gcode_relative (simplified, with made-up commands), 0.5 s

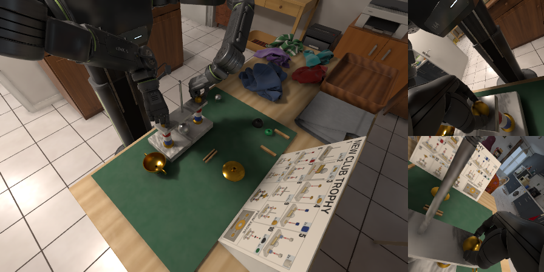R 403 -84 176, 0 0 -100, 93 -36 0, 13, tips 14 22 104, 14 57 105, 6 38 53, -8 36 47, -18 35 43. L 402 86 177, 0 0 -100, 83 55 0, 13, tips 13 -22 104, 12 -57 105, 5 -38 53, -8 -36 47, -18 -35 43. Base. Camera 777 -321 657, -39 47 -79, 74 67 3

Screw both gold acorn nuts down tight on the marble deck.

T1 G91 G1 X0.0 Y0.0 Z0.0 A0.1 B-0.4 C51.4 S19.5
T1 M100 (thumb) -0.1 -8.0 0.3
T1 M100 (index) -0.3 8.0 0.4
T2 G91 G1 X-0.1 Y-0.5 Z0.4 A0.1 B0.1 C51.9 S21.1
T2 M100 (thumb) 0.0 9.5 0.3
T2 M100 (index) 0.0 -9.3 0.2
T2 M100 (middle) 0.0 1.1 3.0
T2 M100 (ring) 0.1 0.1 1.2
T2 M100 (little) -0.3 1.0 2.0
